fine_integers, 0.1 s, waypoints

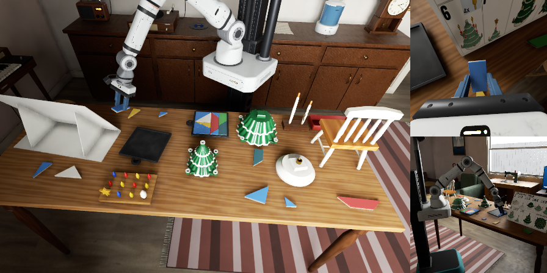R 651 -211 96, 31 -12 -94, 8 -99 15, 38. Base. Camera 1102 633 774, -56 -42 -71, -61 79 2
65112,-21118,9615,29673,1533,4704,3817,0,0,0

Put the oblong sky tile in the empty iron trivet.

66683,-12090,9539,29824,3113,5163,2834,-7,0,-1
